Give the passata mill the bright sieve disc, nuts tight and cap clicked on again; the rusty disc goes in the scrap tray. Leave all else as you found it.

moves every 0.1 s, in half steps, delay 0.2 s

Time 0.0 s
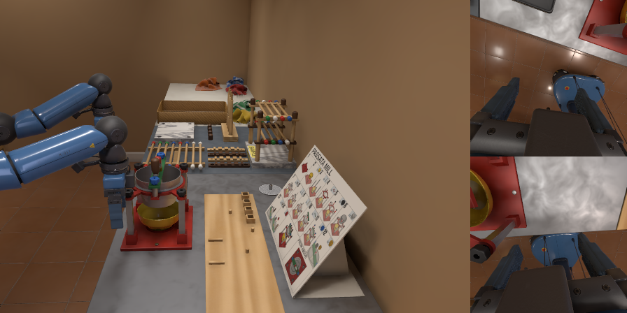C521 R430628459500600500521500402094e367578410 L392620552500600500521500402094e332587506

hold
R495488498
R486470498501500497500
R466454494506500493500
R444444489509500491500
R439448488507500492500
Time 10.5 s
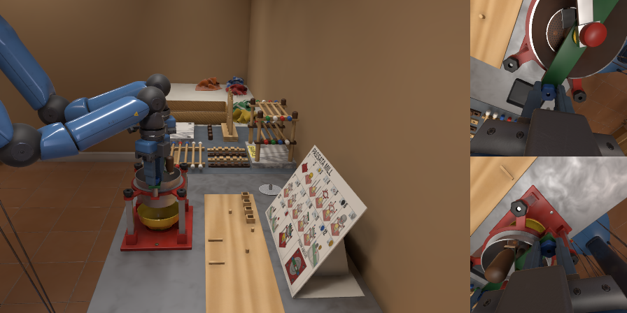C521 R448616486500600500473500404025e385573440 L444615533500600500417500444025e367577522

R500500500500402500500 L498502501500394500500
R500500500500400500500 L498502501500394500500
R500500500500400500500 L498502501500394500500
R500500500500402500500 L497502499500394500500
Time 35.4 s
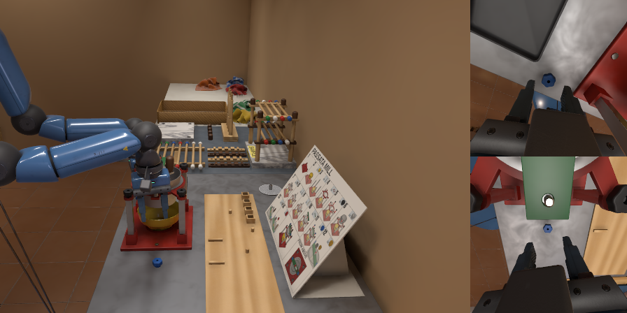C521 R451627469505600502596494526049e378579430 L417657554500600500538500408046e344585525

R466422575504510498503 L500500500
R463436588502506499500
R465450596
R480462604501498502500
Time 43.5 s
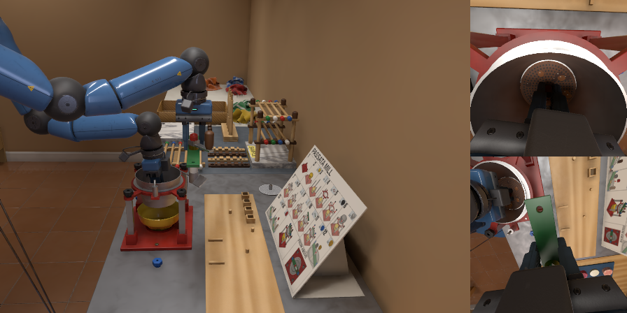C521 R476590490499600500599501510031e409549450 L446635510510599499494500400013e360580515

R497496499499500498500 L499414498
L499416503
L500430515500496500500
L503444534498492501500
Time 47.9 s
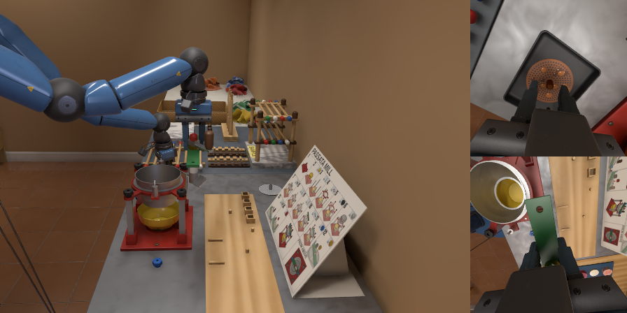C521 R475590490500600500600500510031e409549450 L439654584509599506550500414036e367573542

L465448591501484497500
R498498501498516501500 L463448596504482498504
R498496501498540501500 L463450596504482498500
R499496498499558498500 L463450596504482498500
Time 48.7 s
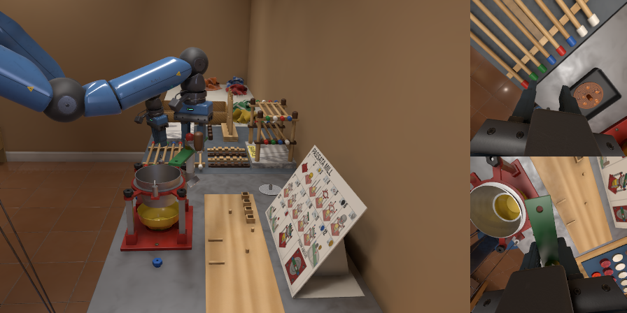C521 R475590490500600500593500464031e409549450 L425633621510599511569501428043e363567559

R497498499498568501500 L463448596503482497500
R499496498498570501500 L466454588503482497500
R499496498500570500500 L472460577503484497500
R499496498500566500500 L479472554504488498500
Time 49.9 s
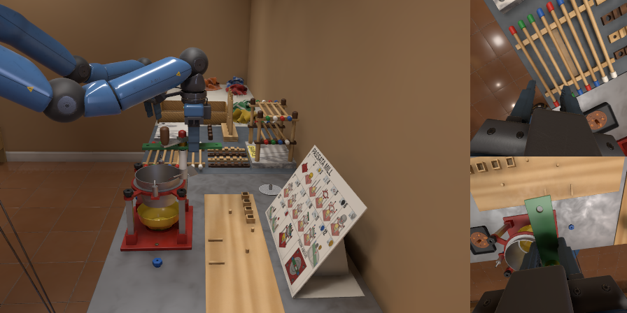C521 R476590490499600499514500401031e409549450 L413617653511598517583500444043e363554576

hold
hold
B501502497
B502505489
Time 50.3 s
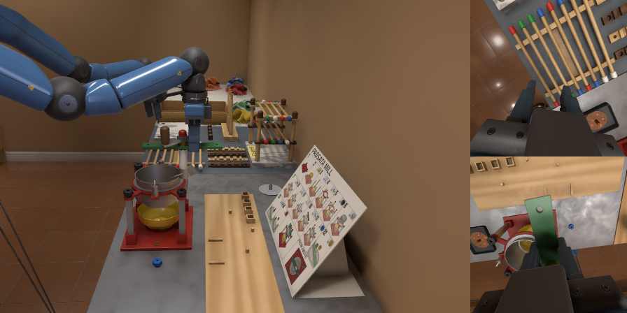C521 R476590490499600500514500401031e409549450 L413617653511598517583500444043e363554576

R498498501500502500500 B504511478
B506517466
B508522455
B510526446
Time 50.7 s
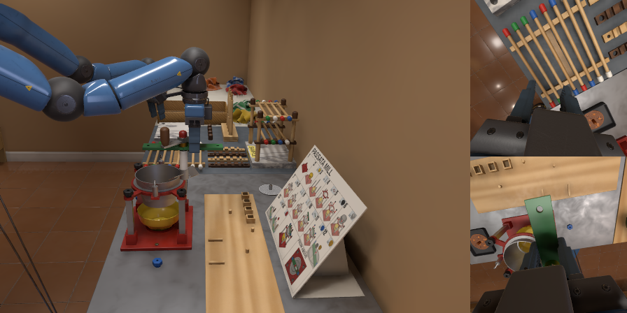C521 R477590484500600500507500400031e409549448 L426617650513598517579500439043e371554577

B512530439
B514533432
B515534427
B515535425
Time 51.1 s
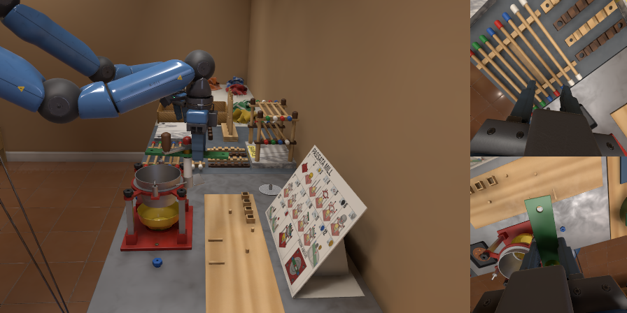C521 R482590467500600500488500401031e408549445 L462617641515598514567500426043e394554579

B515536424
B515536425
B515535427
B513532432
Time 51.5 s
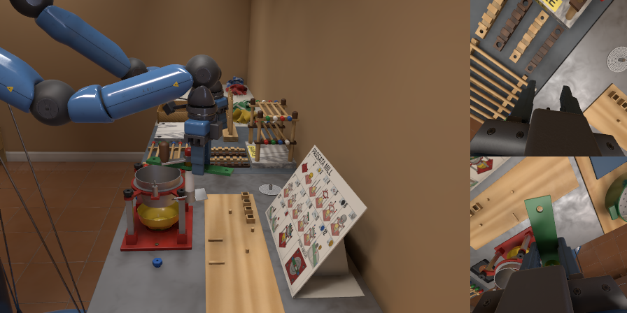C521 R484590445500600500465500406031e406549440 L504617618518598510548500412043e424554574

B512529438
B510525447
B508521456
B506516466
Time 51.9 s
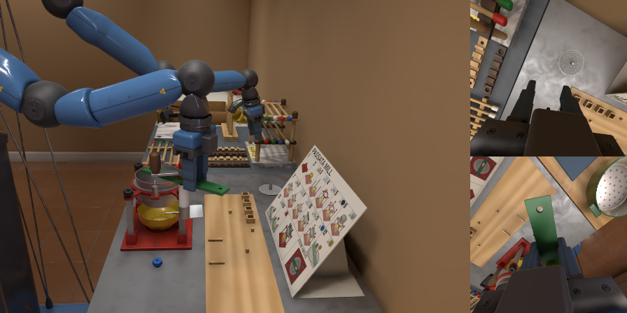C521 R482590429500600500450500414031e404549437 L532617596519598507532500405043e447554564

B504511477
B502505490
hold
hold
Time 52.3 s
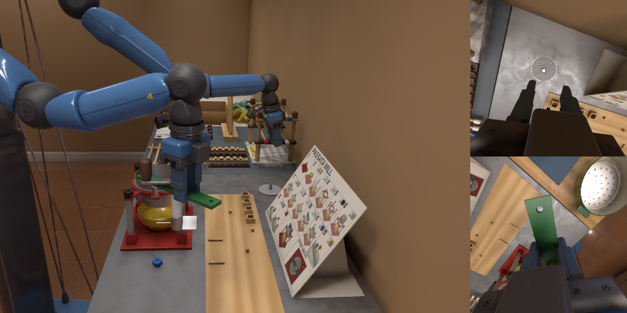C521 R479591420499600500442500419031e403549436 L545617581520598505523500403043e455554560

hold
hold
hold
hold
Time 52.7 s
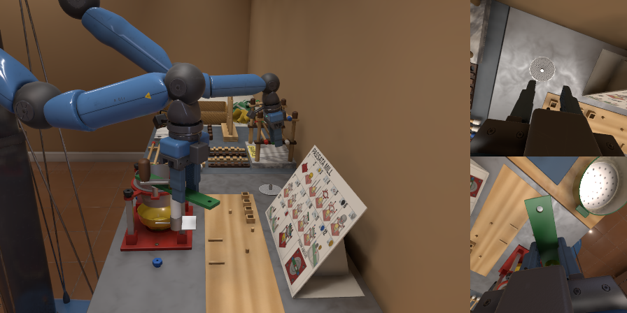C521 R479590420500600500442500418031e403549436 L544617582520598505523500403043e455554560

hold
hold
hold
R498498501 L498500501
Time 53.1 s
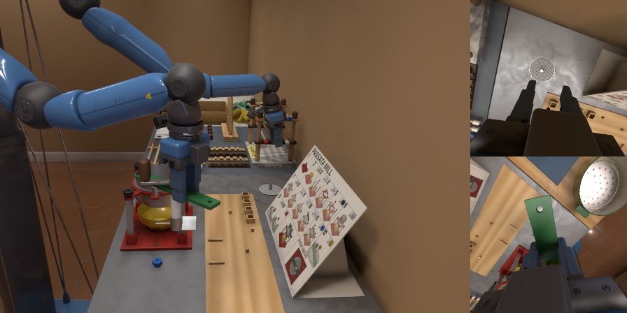C521 R479591420500600500442500418031e403549436 L544617582520598505523500403043e455554560

R498506501e500510500 L498508501e500510500
R498520501e500524500 L498522501e500524500
R500532500e500536500 L500536500e500536500
R500542500e500542500 L500544500e500542500
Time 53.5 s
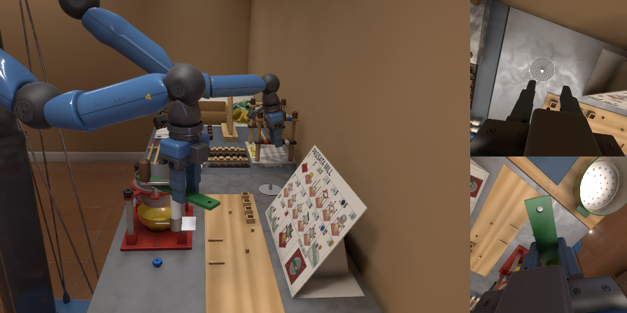C521 R479592420500600500442500418031e403552436 L544619582520598505523500403043e455556560

R500550500e498544501 L500552500e500542500
R498548501e498544501 L498550501e500540500
R498540501e500542500 L498542501e500540500
R498536501e500540500 L498536501e500542500
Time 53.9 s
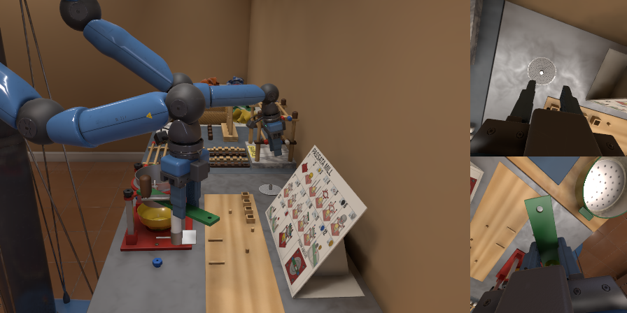C521 R479603420500600500442500418031e403561436 L544630582520598505523500403043e455566560

R498536501e500540500 L500538500e500542500
R498536501e500540500 L500540500e500542500
R500536500e500540500 L500540500e500542500
R500540500e500540500 L498540501e500542500
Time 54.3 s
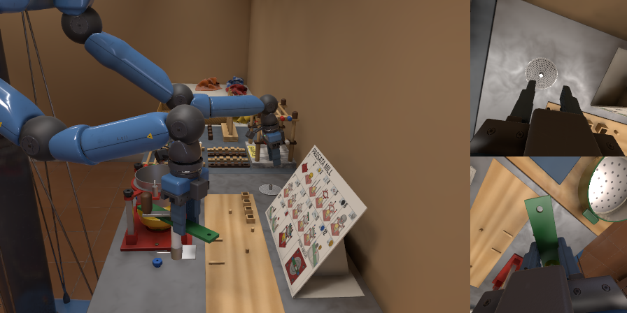C521 R479613420500600500442500418031e402571436 L544640582520598505523500403043e455575560

R498538501e500540500 L498538501e500542500
R498538501e500542500 L498540501e500542500
R498538501e500542500 L498542501e500542500
R498538501e500540500 L500540500e500542500
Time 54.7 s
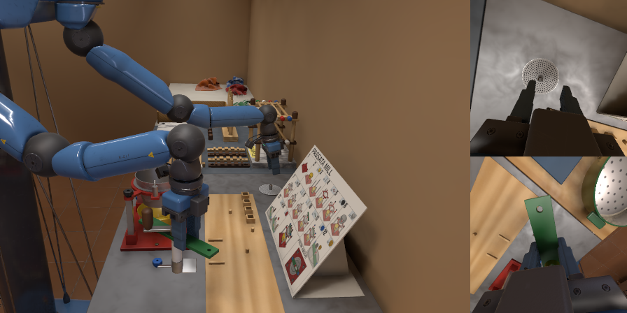C521 R479621420500600500442500418031e403580436 L544648582520598505523500403043e455584560

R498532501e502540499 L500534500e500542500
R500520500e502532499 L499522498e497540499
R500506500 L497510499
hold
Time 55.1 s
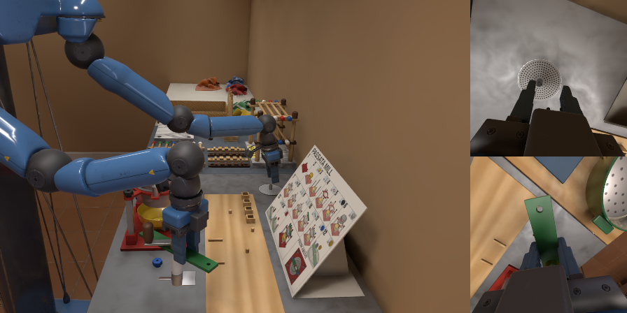C521 R479630420500600500442500418031e403589436 L544656582520598505523500403043e455594560

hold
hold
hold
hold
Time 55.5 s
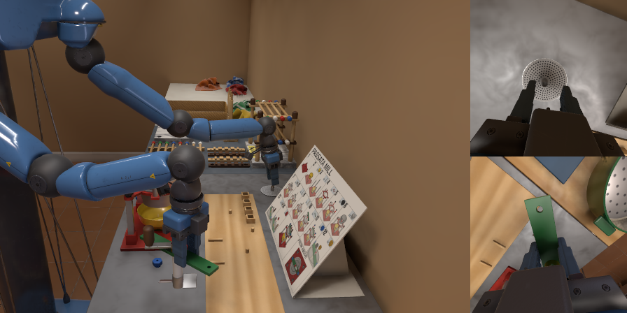C521 R479630420500600500442500418031e403589436 L544657582520598505523500403043e455594560

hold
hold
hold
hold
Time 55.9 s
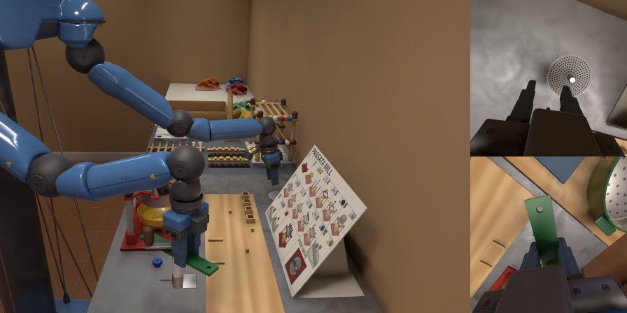C521 R479630420500600500442500418031e403589436 L544657582520598505523500403043e455594560

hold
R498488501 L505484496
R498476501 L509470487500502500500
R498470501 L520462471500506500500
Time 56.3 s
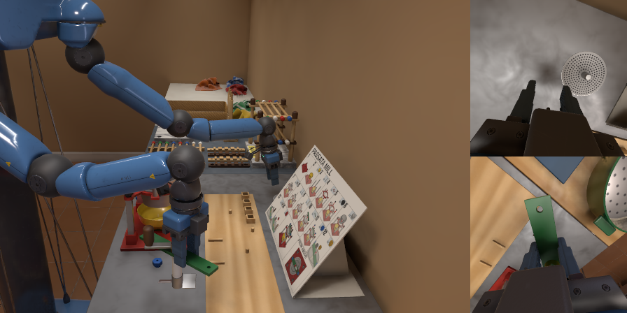C521 R479630420500600500442500418031e403589436 L544657581520598505523500403043e455594560

R497470499 L531460457500510500500
R499472498 L538456449500512500500
R500476500 L537460447500510500500
R498486501 L530468460500508500500
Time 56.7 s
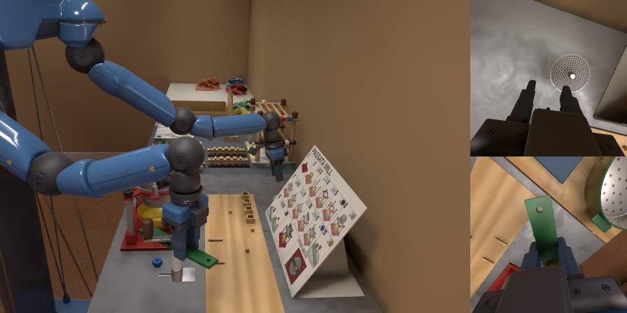C521 R479624420500600500442500418031e404587435 L550648574520598504518500402043e460588556

L520476473
R498496501 L509486487
hold
L498498501
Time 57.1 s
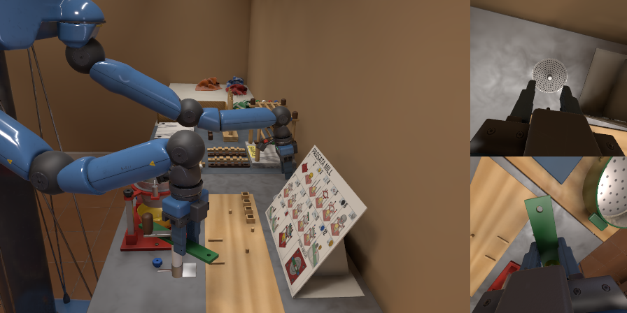C521 R479622420500600500442500418031e404587435 L556642566520598503513500401043e465581553

hold
hold
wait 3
L497500499
hold
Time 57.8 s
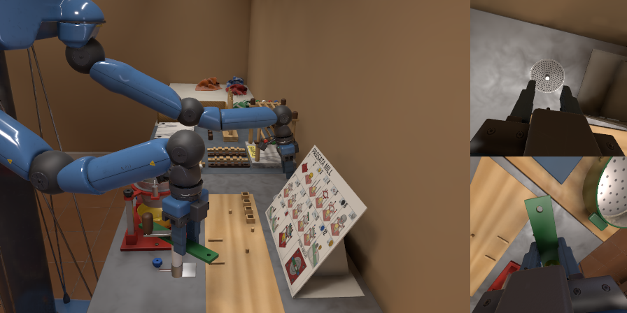C521 R479622420500600500442500418031e404587435 L556642566520598503513500401043e465582553

L498498501
hold
R497502499 L498504501
R497514499e500518500 L498518501e500518500
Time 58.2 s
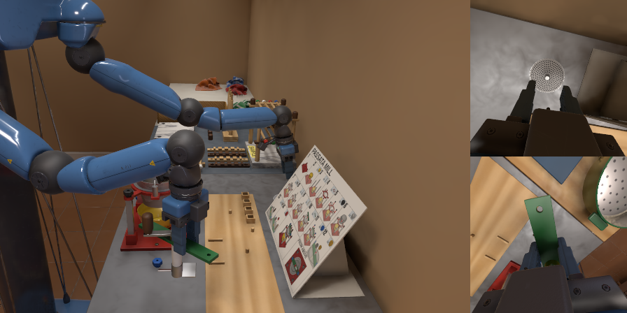C521 R479622420500600500442500418031e404587435 L556642566520598503513500401043e464582553

R498530501e500536500 L498534501e500536500
R498544501e500544500 L500544500e500544500
R500546500e500544500 L502548499e500542500
R500544500e500542500 L500546500e500542500
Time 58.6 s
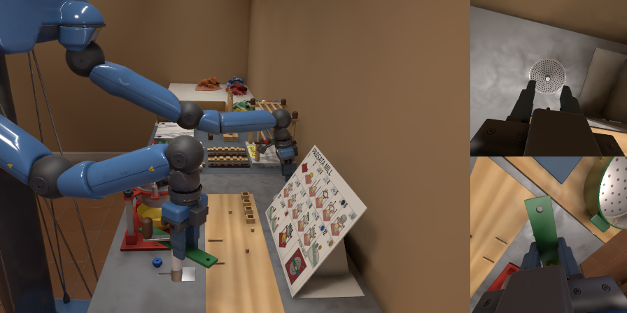C521 R479629420500600500442500418031e404593435 L556649566520598503513500401043e464588553

R498534501e502540499 L498536501e500542500
R498518501e502528499 L498518501e498534501
R498502501
hold
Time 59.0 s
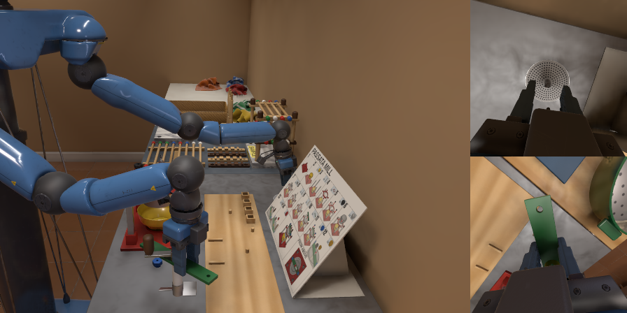C521 R479637420500600500442500418031e404602435 L556657566520598503513500401043e464597553

hold
hold
hold
hold
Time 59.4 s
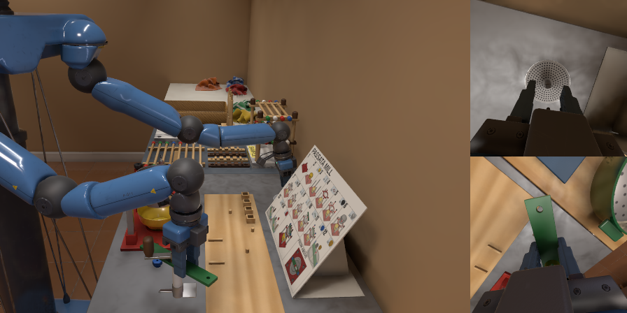C521 R479637420500600500442500418031e404602435 L556657566520598503513500401043e464597553

hold
hold
L498512501500500500495
L498526501500500500493
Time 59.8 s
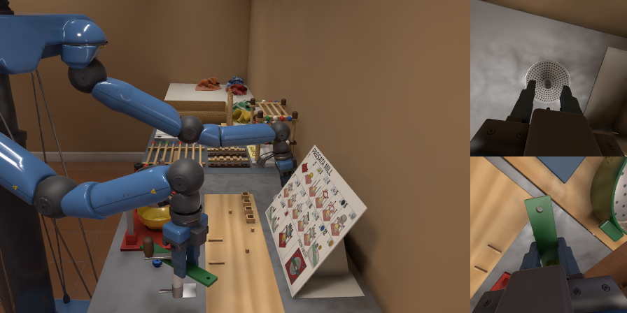C521 R479637420500600500442500418031e404602435 L556657566520598503513500401043e464597553

L500530500
L500528500
L500524500
R498496501500496500500 L498518501499500498464
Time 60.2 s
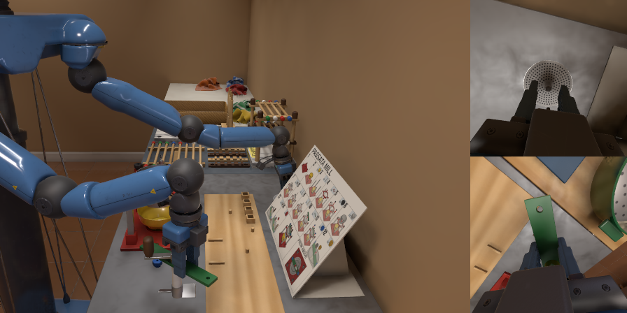C521 R479637420500600500442500418031e404602435 L556663566520598503513500401036e465596553

R498496501500478500500 L498510501
R498496501501456502500 L498502501
R500496500501446502500 L500484500
R500496500500442500500 L500468500
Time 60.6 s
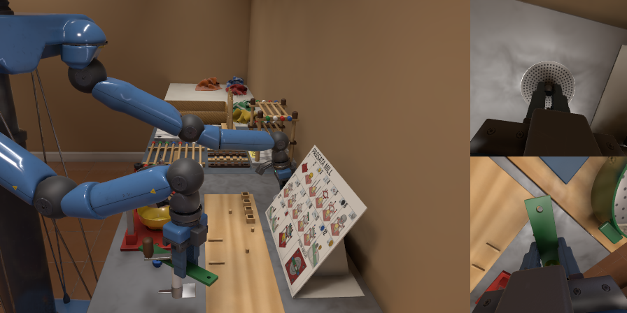C521 R479637420500600500452500412031e404602435 L556666566521598503513500401013e465596554

R498498501500440500500 L500454500
R496498502500442500500 L498446501
R498496501500446500500 L498450501
R498496501500452500500 L498464501
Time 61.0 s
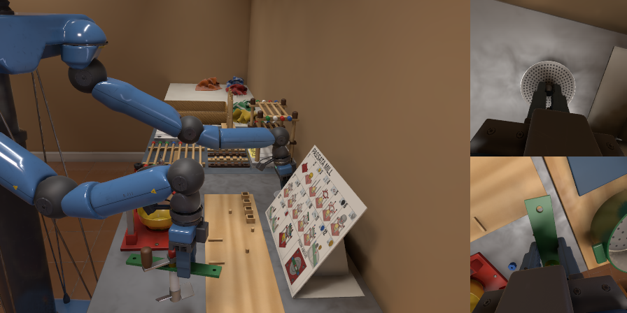C521 R479637420500600500500500400031e404602435 L556657566521598503513500401013e464598553

R500496500500472500500 L500480500
hold
hold
R497496499499500503500 L498498501
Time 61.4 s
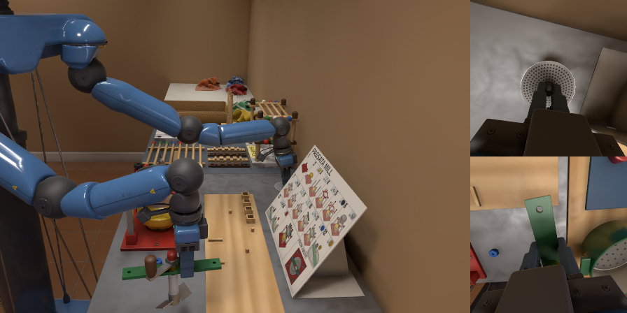C521 R479637420500600500523500403031e404602435 L556652566521598503513500401013e464597553

hold
R498496501
hold
R498496501500500500500
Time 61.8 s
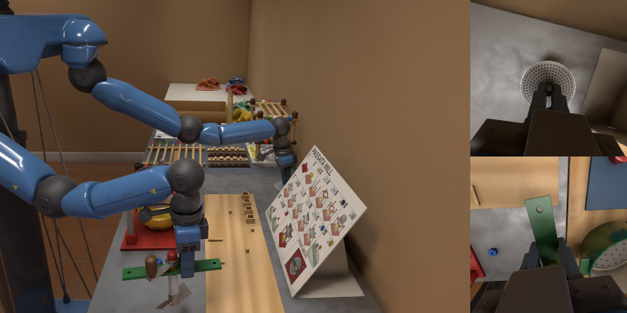C521 R479637420499600500523500403031e404602435 L556652566521598503513500401013e464597554

hold
hold
R498490501e500494500 L497490499e502490499
R498480501e500482500 L498480501e502480499
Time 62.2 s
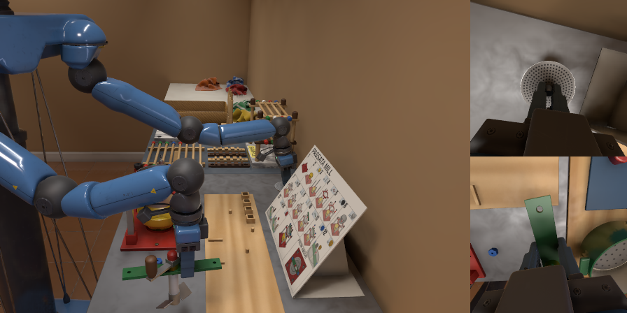C521 R479637420500600500523500403031e404602435 L556652566521598503513500401013e464597554

R498470501e500472500 L498470501e500470500
R498462501e500464500 L498462501e500462500
R498452501e500458500 L498454501e502458499
R498444501e502454499 L498446501e502456499
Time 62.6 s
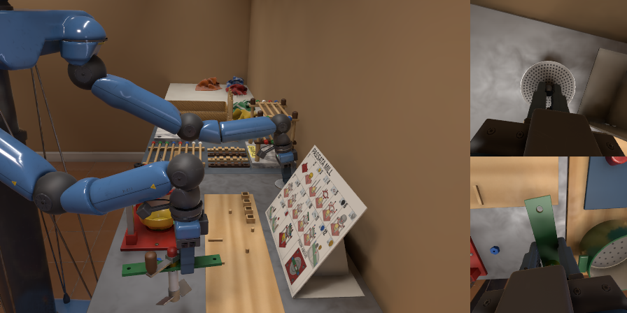C521 R479633420500600500523500403031e404596435 L556648566521598503513500401013e464592554

R498442501e502454499 L498446501e502456499
R498450501e502456499 L497452499e502458499
R499456498e500458500 L497458499e500458500
R499456498e500458500 L500458500e500456500
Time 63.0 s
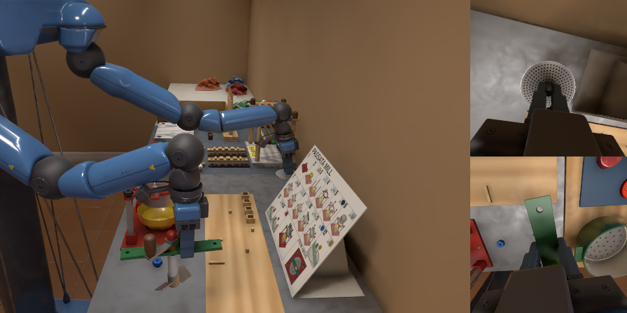C521 R479620420500600500523500403031e405586435 L556635566521598503513500401013e464582554

R498454501e500458500 L500456500e502456499
R498458501e500460500 L498458501e500458500
R498458501e500460500 L498458501e500460500
R498458501e500460500 L498460501e500460500
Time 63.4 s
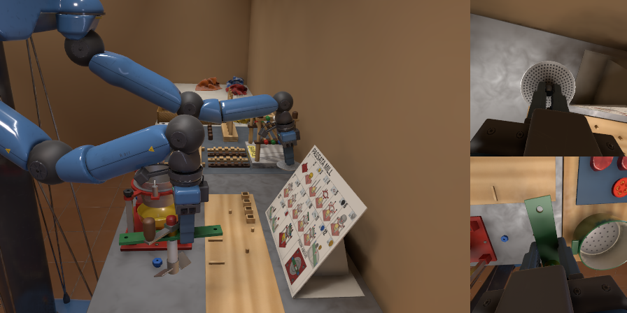C521 R479612420500600500523500403031e405577435 L556627566521598503513500401013e464573553

R498456501e500460500 L498458501e500458500
R498454501e500458500 L498456501e500458500
R498454501e500458500 L498456501e500458500
R498456501e500458500 L498458501e500458500
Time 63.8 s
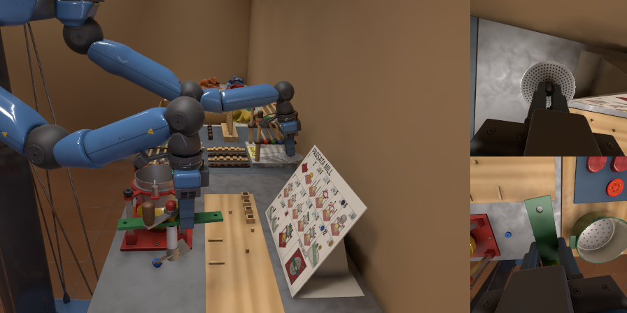C521 R479603420500600500523500403031e405568435 L556619566521598503513500401013e464564554

R498458501e500458500 L497460499e500458500
R497454499e500458500 L497456499e500458500
R499454498e500458500 L498456501e500458500
R500456500e500458500 L498458501e502458499
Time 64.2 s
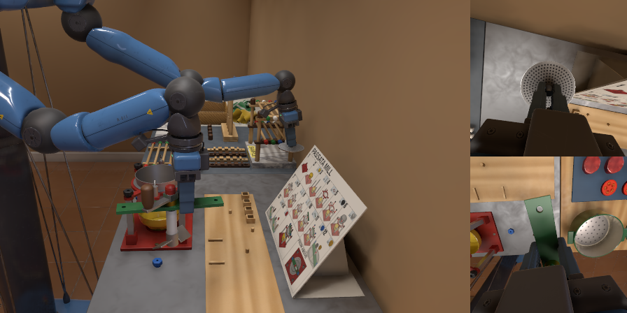C521 R479593420500600500523500403031e404559435 L556608566521598503513500401013e464555553

R498458501e500460500 L498458501e502458499
R498460501e498462501 L498460501e500458500
R498468501e498464501 L498468501e500458500
R498478501e498476501 L498480501e500472500
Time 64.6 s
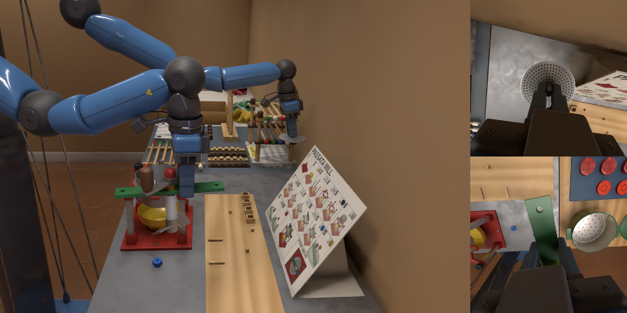C521 R479585420500600500523500403031e404550435 L556601566521598503513500401013e464546553

Le501490502
hold
hold
hold
